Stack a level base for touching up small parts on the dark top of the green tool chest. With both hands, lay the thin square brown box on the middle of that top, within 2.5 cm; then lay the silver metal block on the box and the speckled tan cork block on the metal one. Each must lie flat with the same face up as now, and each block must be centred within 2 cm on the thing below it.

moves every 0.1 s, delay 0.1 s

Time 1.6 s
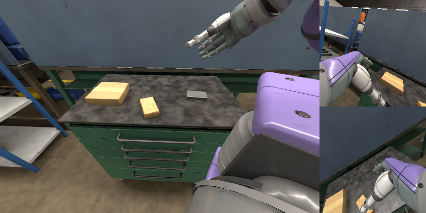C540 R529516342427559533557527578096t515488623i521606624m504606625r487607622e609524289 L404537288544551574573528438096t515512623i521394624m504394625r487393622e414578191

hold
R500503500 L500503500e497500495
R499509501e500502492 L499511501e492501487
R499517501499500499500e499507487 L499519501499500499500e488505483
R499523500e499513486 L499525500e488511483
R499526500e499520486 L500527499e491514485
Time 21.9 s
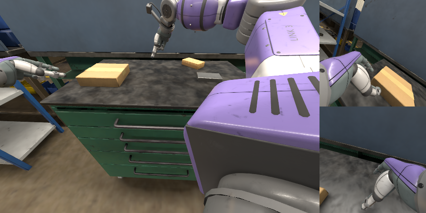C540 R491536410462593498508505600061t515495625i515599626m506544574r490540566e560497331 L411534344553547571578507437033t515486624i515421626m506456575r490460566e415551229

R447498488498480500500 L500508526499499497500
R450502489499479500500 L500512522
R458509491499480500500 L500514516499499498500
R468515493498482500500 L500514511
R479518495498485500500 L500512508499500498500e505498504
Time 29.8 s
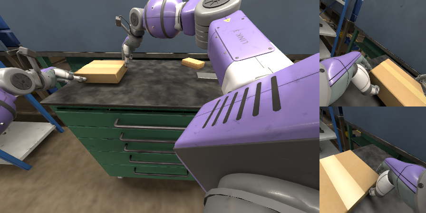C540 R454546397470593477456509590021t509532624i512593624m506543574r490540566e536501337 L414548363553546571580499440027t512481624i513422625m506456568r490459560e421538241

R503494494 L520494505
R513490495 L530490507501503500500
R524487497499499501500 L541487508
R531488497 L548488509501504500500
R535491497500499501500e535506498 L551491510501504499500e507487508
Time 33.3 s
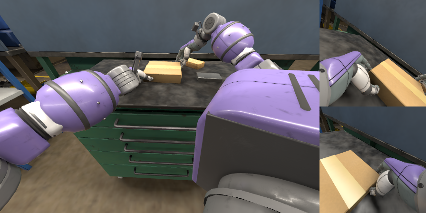C540 R529550403468593481466508594020t509534623i511595624m506544574r490540566e581536329 L486552373560546566574500433027t513481624i513421625m506456568r490459560e443533258

R500503499 L509502500t501499500i501503500
R503503501 L506502499t500501500i500499500
R504502503 L502501497t500502500i500499500
R505501504t504500500 L495496493t500503500i500499500
R506499504t502503500 L487490489t500504500i500498500
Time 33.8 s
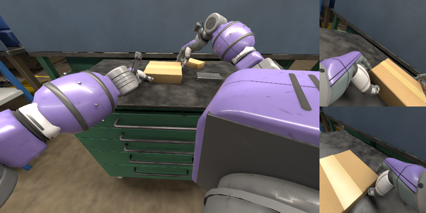C540 R530550404468592479464508593022t513530624i514590625m506544574r490540566e581535329 L486552372561545565573500432029t513481624i513418625m506456568r490459560e442533257

R507495504t501505499i501495500 L478480484t500508500i500495500m500500501r500500501
R506490504t501501500i501496500 L473472479t501510500i501494500m500500504r500501503
R504486503 L469467475498498501500i502496500m500500505r500501504
R502486502 L474473477497496502500t502505500r500501504
Rt500499500 L486486487i501500500m500500503r500500503
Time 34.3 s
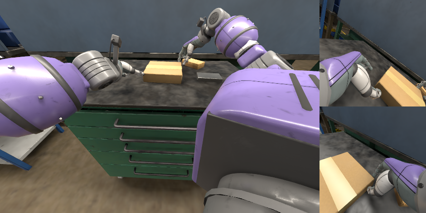C540 R533546406468592479463508593016t515533624i516583625m506544574r490540566e580530329 L474540362559547566574499433042t514492624i514413625m506456572r490460563e430526249

hold
L500501501
R500500500
hold
hold
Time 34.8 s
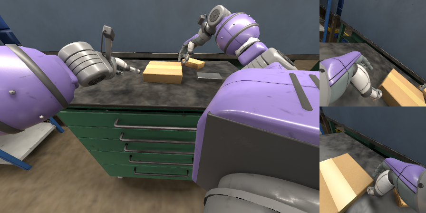C540 R533545406468592479463508593016t515532624i516583625m506544574r490540566e580529330 L472538360558548566575499434044t515494624i515413625m506456574r490460566e427523246

R501495500t500494500i499492500 L493497491499499501500
R501489499t500481500i499497500 L484494482498497501500
R502482497t500476500i499504500 L476490473497496502500
R504480495t500476500i500513500 L474489469496496502500
R507481493t500479500i500517500 L472488467496496502500
